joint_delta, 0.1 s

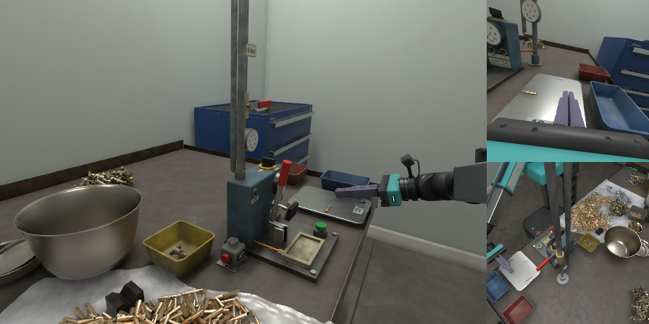R joints -20 66 203 79 -65 69, 669 479 38, -1 95 -32, 100 2 4, 2. Torso joints 655. Camera -134 332 380, 80 51 -31, 54 -84 2

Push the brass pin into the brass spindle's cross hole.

R497513494472498457498
